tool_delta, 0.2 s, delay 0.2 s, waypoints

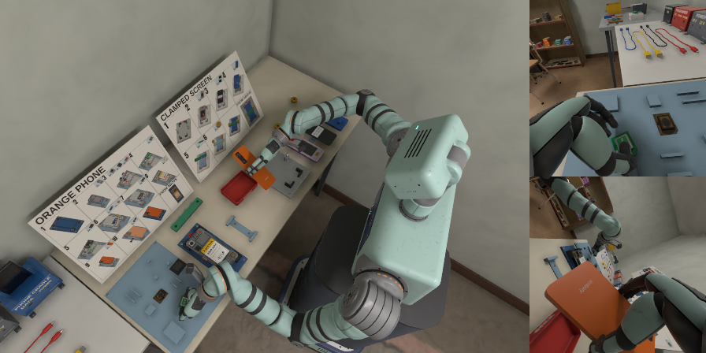R 35 958 620, -52 84 -13, -45 -41 -79, 69, tips 13 -1 104, 17 80 106, 4 81 105. L -172 1077 208, -48 81 33, 25 -23 94, 14, tips 15 -21 91, 14 -59 91, 5 -37 62. Base. Camera 1105, 6 85 52, 100 -7 0

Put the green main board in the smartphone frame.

R500501500501501500485t501521500i500483501m499493500 L493498522499497499501t500500500i500500500m500500500 B500499500
